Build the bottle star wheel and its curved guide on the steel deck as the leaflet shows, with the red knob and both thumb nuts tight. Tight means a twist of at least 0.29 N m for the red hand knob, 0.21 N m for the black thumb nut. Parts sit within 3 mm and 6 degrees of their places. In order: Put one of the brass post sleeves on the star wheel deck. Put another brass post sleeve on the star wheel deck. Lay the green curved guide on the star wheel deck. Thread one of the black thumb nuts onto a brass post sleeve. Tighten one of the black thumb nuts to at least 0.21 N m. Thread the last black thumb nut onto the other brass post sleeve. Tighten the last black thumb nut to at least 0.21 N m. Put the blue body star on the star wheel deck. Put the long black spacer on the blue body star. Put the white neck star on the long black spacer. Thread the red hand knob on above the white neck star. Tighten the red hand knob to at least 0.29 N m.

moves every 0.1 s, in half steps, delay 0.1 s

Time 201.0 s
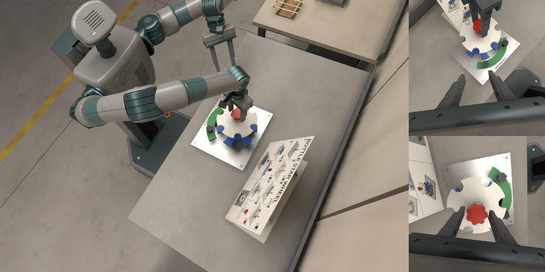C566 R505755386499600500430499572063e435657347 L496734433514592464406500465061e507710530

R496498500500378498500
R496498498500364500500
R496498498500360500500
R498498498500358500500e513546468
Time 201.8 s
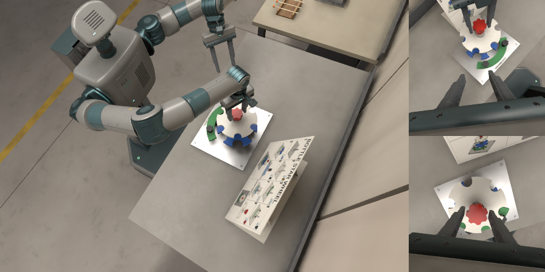C566 R505755386499600500426500433063e438670335 L496734433514592463406500465061e507710530

R496498498500358498500
R496500500500358500500e510538486
R496500500500358500500
R498498500500358500500
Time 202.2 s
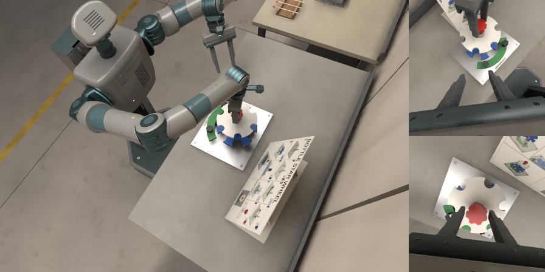C566 R505755386499600500498500400063e440676332 L496734433514592464406500465061e507710530

R498498500502358498500
R498498498502358498500
R496500498500358500500
R496498500500356500500
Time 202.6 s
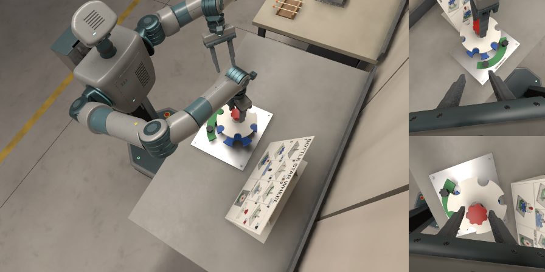C566 R505755385500600500571501429063e441683329 L496734433514592464406500465061e507710530

R496498500500356500500e508528496
R498498500500358500500
R498498500500358500500
R496498500502358500500
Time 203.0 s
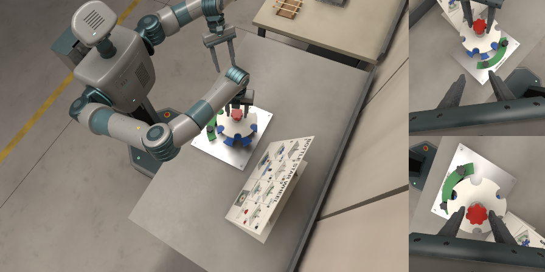C566 R505755386499600500599501513063e442687328 L496734433514592463406500465061e507710530

R496498498502358500500
R496500498502358500500
R498498498500358498500
R498498500500364498500
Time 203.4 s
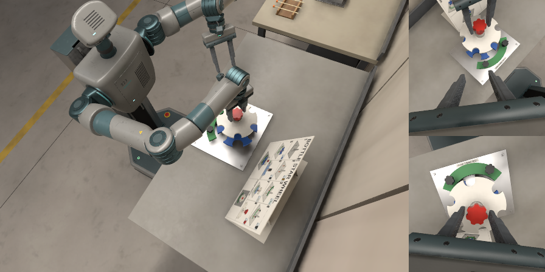C566 R505755385499600501566500575063e443692327 L496734433514592464406500465061e507710530

R498498500500394498500
R496498500500430500476
R496498500500462500500
Re502498504
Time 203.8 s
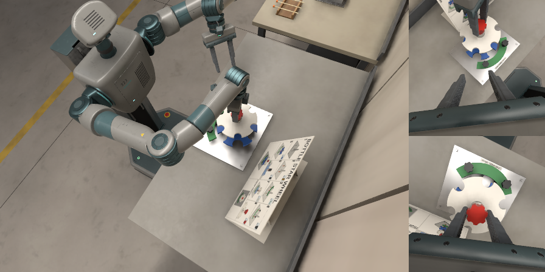C566 R505755385500600501523500597050e443694327 L496734433514592464406500465061e507710530

hold
R496498500500498500500
hold
hold
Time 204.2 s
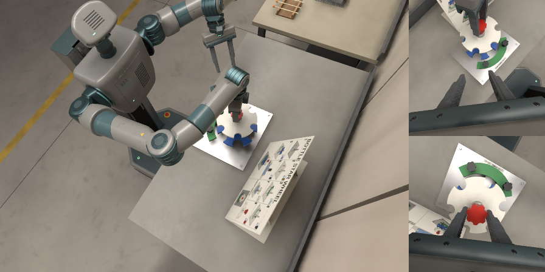C566 R505755385500600501521500598050e443694327 L496734433514592464406500465061e507710530

R496498500500544500500
R496498500500590500500
R496498500500626500500
R496498500500638500500
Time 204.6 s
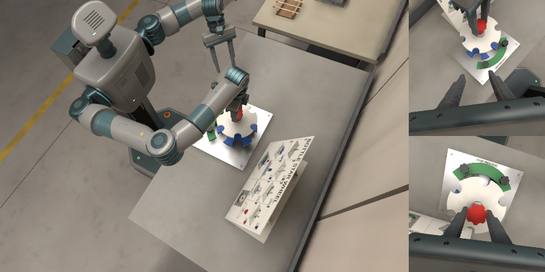C566 R505755385500600501556500583050e443692327 L496734433514592464406500465061e507710530

R496498500500642502500e500478510
R496498500500642502500
R496498500500644502500
R496498500500644502500
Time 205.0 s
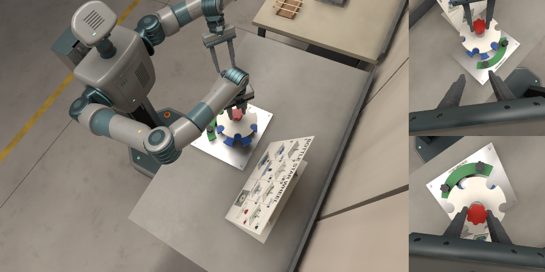C566 R505755385500600501599500517050e442688327 L496734433514592464406500465061e507710530

R496498500500644502500
R496498500500644502500e498470514
R496498500500644502500
R498498500500644502500
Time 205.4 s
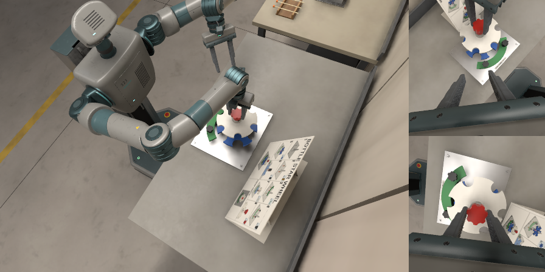C566 R505755385501600500580500439050e441683329 L496734433514592464406500465061e507710530

R498498500500642502500
R498498500500642502500
R498498500502644502500
R498498500502644502500e495466520
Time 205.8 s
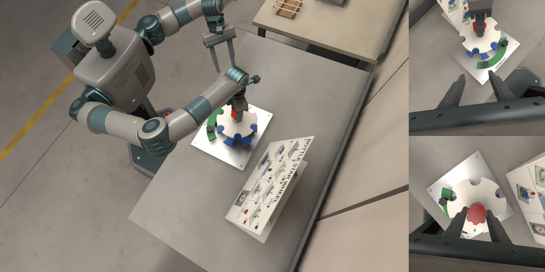C566 R505755385500600500511500401050e440678331 L496734433514592464406500465061e507710530

R498498500502644502500
R498498500502638500500
R498498500500614500500
R498498500500584500500
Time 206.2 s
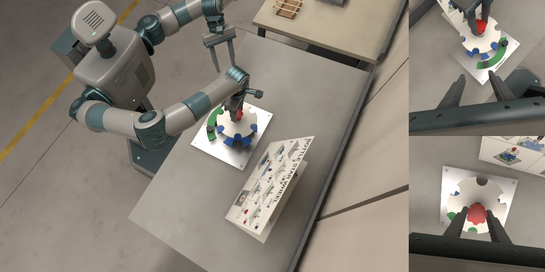C566 R505755385500600500438500421050e439672334 L496734433514592464406500465061e507710530

R498498500500562500500
R498498500500552500500
R498498500500548500500
R498498500500552500500
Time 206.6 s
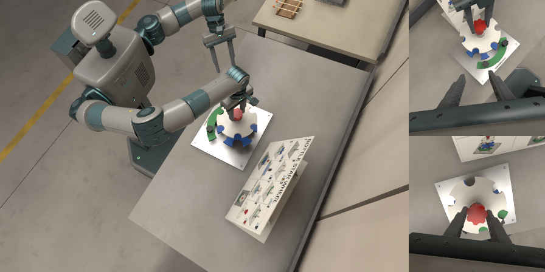C566 R505755385500600500416500446050e438669336 L496734433514592464406500465061e507710530

R498498500500578500500
R498498500500606500500
R498498500500628500500
R498498500500638500500
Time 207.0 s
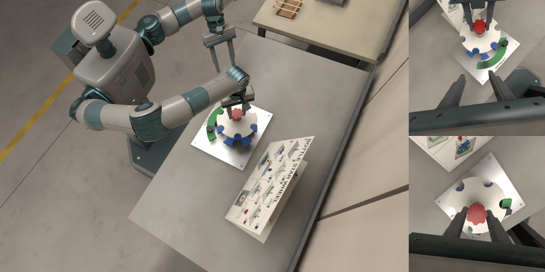C566 R505755386500600500400500496050e437665339 L496734433514592464406500465061e507710530

R496498500500642500500e493458546
R496498500500638500500
R496498500500606502500
R496498500500568502513
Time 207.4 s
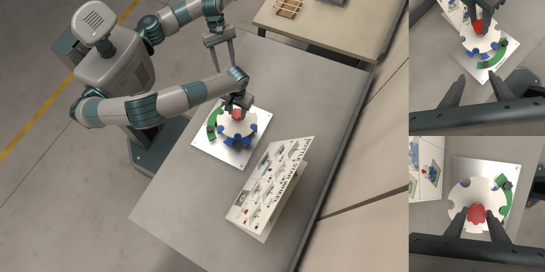C566 R505755386500600501425500566050e435658345 L496734433514592464406500465061e507710530

R496498500500534502500
hold
hold
R498498498498494500500
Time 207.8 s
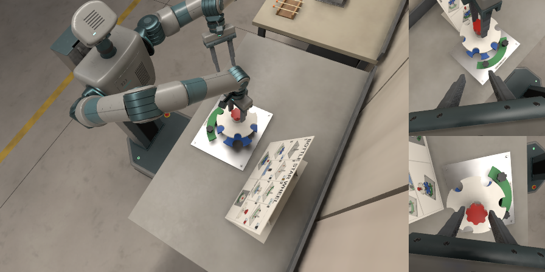C566 R505755386499600501435499576063e435657347 L496734433514592464406500465061e507710530

R498498498500456500500
R496498500500412500500
R496498498500380500500
R496498498500364498500
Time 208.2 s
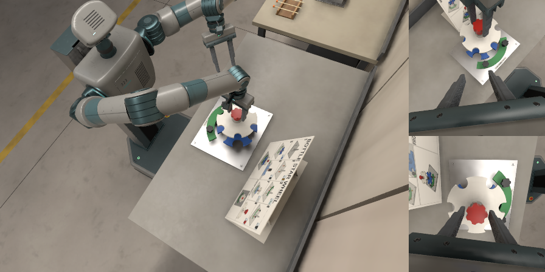C566 R505755386499600500411499546063e436660344 L496734433514592463406500465061e507710530

R498498498502360498500
R498498500502358498500
R498498500500360500500
R498498500500360500500
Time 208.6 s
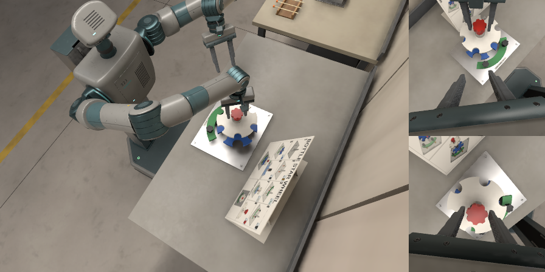C566 R505755386500600500405500469063e437667337 L496734433514592463406500465061e507710530

R498498500500360500500
R496500498502358500500
R496498498502358498500
R496498498502358498500e509536482
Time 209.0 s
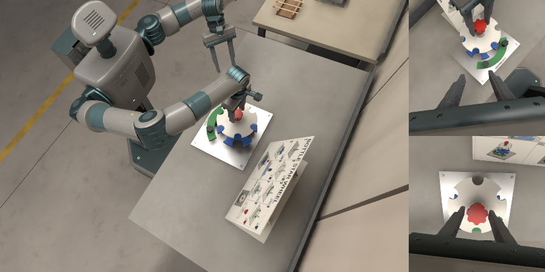C566 R505755386499600500457500410063e439675333 L496734433514592463406500465061e507710530

R498498500500360498500
R498498500500360500500
R496500500500358500500
R498498500500358500500
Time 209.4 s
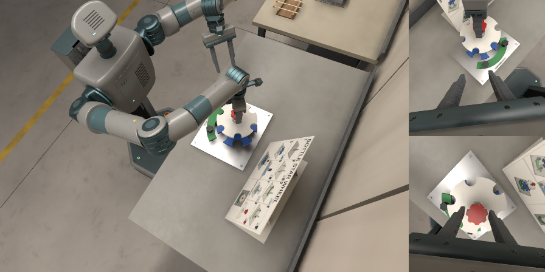C566 R505755386499600500544500410063e440680330 L496734433514592463406500465061e507710530

R496500500502358500500
R496498500502360500500
R496498498502360500500
R498498498500358498500e508528496
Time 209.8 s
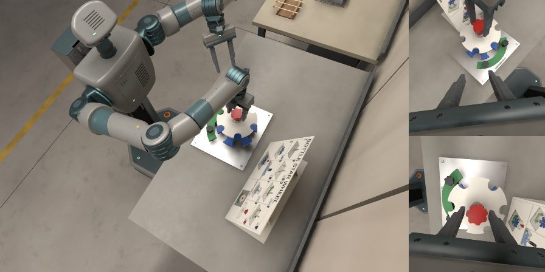C566 R505755386499600500592501460063e442686328 L496734433514592464406500465061e507710530

R498498500500358498500
R496498500500358498500
R496498500500358500500
R496498498500360500500
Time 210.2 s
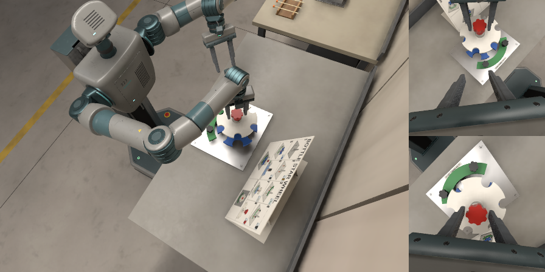C566 R505755386500600500592500539063e442690327 L496734433514592463406500465061e507710530

R498498498500360500500
R498500500500364500500e506520502
R498498500500394500500
R496498500500430500476
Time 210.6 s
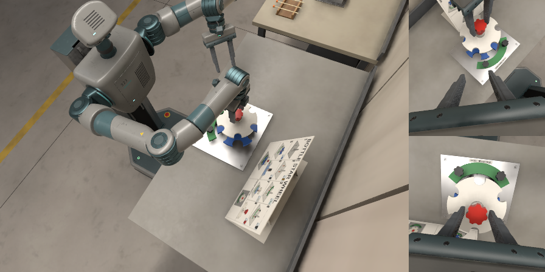C566 R505755385500600500540500592063e443693327 L496734433514592464406500465061e507710530

R496498500500464500500
R496498500500484500500
hold
hold
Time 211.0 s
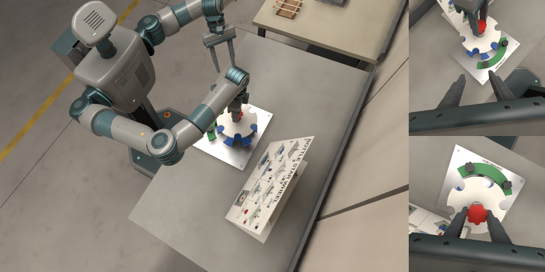C566 R505755385499600500525500597050e443694327 L496734433514592464406500465061e507710530

hold
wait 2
R496498500500542500500
R496498500500584500500
R496498500500618500500
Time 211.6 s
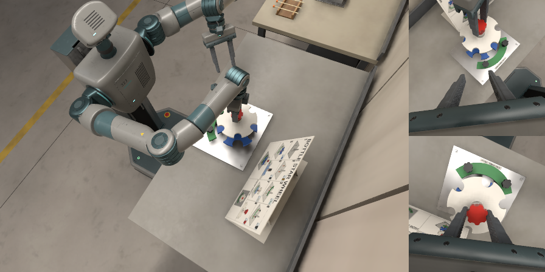C566 R505755385499600500543500590050e443693327 L496734433514592464406500465061e507710530

R496498500500630500500
R496498500500634500500
R496498500500636500500e498478506
R496498500500636500500
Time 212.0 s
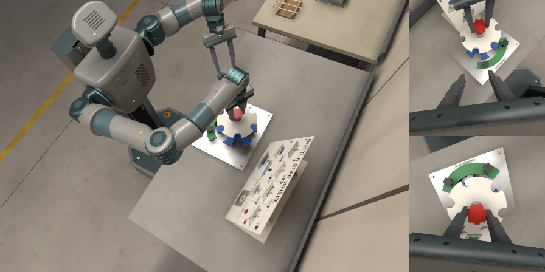C566 R505755385500600500593500537050e442690327 L496734433514592464406500465061e507710530

R498498500500636500500
R498498500500636500500
R498498500500636502500
R498498500500636502500e498472514
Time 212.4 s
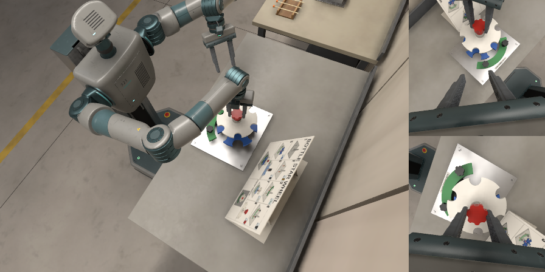C566 R505755385500600501592500462050e441686328 L496734433514592464406500465061e507710530

R498498500500636502500
R498498500500636502500
R498498500500636502500
R498498500500636502500
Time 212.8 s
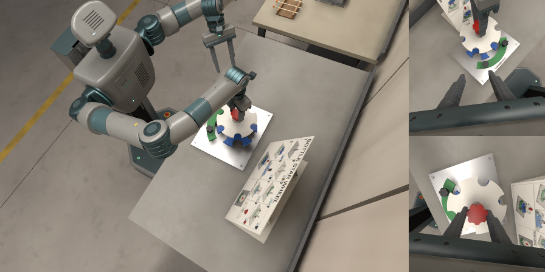C566 R505756385500600500539500408050e440681330 L496734433514592464406500465061e507710530

R498498500500636502500
R498498500500634502500
R498498500500634500500e495466522
R498498500500636500500
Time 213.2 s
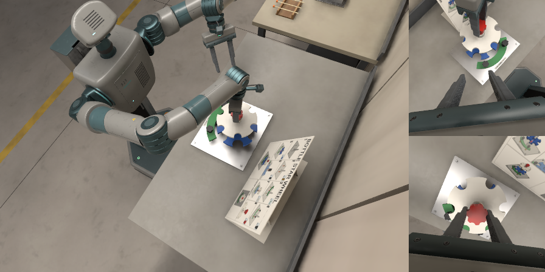C566 R505756385500600500464500407050e439675332 L496734433514592464406500465061e507710530

R498498500500636500500
R498498500500636500500
R498498500500634500500
R498498500500624500500
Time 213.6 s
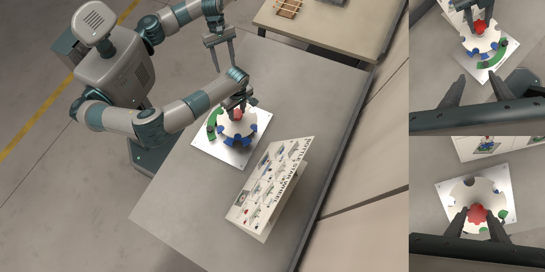C566 R505756385500600500409500458050e438669336 L496734433514592464406500465061e507710530

R498498500500610502500
R498498500500594502500
R498498500500580502500
R496498500500564502500e499480524
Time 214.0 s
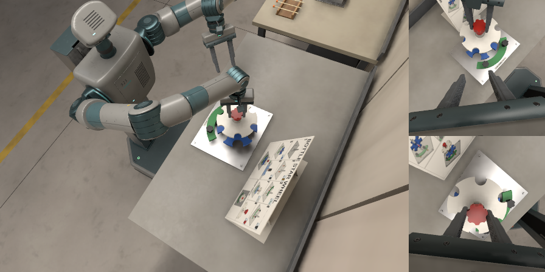C566 R505756386500600500402500518050e437664339 L496734433514592464406500465061e507710530

R496498500500552502500
R496498500500538502500
R496498500500526502500
R496498500500516502500
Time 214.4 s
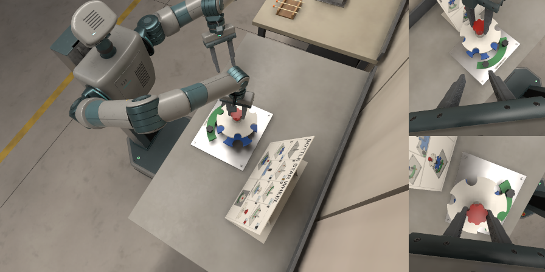C566 R505756386500600500407500536050e436661342 L496734433514592464406500465061e507710530

hold
hold
hold
R496498500500504502519
hold
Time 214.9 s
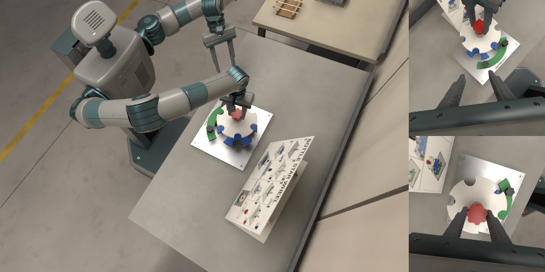C566 R505756385500600500408500538050e436661342 L496734433514592464406500465061e507710530

R498498500500504500500
R498498498
hold
hold
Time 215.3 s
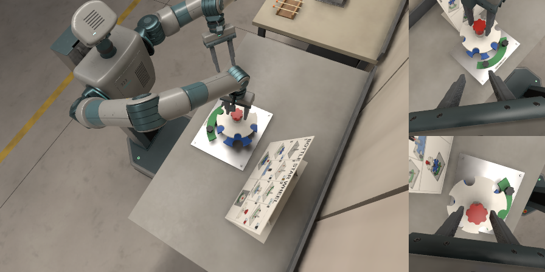C566 R505756386500600500408500540069e436661342 L496734433514592463406500465061e507710530

hold
hold
R496496498
hold
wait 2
